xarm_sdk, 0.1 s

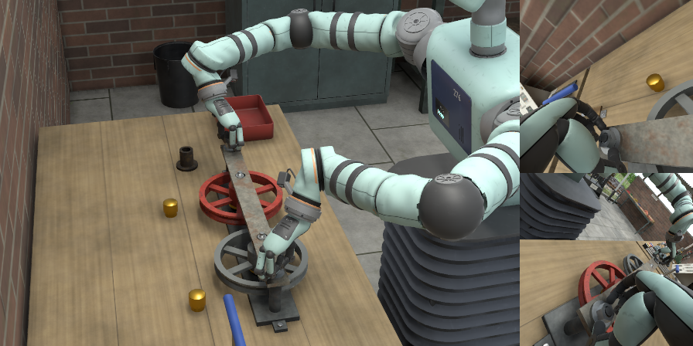R 517 -220 96, 0 0 -100, -32 95 0, 16, tips 13 19 90, 14 59 91, 5 37 62. L 517 224 95, 0 -2 -100, -79 -61 1, 16, tips 14 -19 91, 14 -59 92, 6 -36 62. Base. Camera 767 1246 970, -18 -83 -53, -98 21 0
right.set_servo_cartesian([517.0, -220.3, 96.2, 179.8, 0.0, -161.1])
right.set_gripper_position(171)
right.move_thumb(13.5, 19.1, 90.4)
right.move_index(14.1, 58.8, 91.4)
right.move_middle(5.5, 37.0, 61.9)
left.set_servo_cartesian([516.5, 224.3, 95.0, 179.4, -0.8, -52.3])
left.set_gripper_position(168)
left.move_thumb(13.9, -19.4, 90.8)
left.move_index(14.2, -59.4, 91.7)
left.move_middle(5.6, -36.5, 62.3)
base.move(0.0, 0.0, 0.0)

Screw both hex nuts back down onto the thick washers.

right.set_servo_cartesian([516.9, -220.4, 96.3, 180.4, 0.0, -142.6])
right.move_thumb(13.0, 19.1, 90.5)
right.move_index(14.1, 58.8, 91.5)
right.move_middle(5.5, 37.0, 62.0)
left.set_servo_cartesian([517.1, 224.3, 96.0, 180.2, -0.2, -33.8])
left.move_thumb(13.9, -19.4, 90.9)
left.move_index(14.2, -59.5, 91.7)
left.move_middle(5.6, -36.5, 62.4)
base.move(-0.1, 0.1, 0.0)
